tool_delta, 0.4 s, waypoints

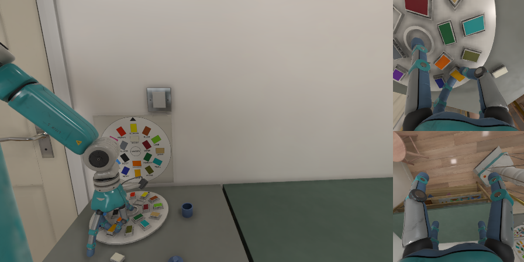R 513 -5 -247, 0 100 0, -66 0 75, 126, tips 0 -73 123, 72 0 123, 0 72 123, -72 0 123. L -224 376 408, 0 100 0, 97 0 -26, 12, tips 0 11 123, 80 0 120, 0 -15 122, -76 0 121. Base. Head 49 15. Camera 399, 0 25 97, 100 0 0

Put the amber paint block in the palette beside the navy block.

L500500499500500500499t500502500i502500499m500499500r500500500 B500500500
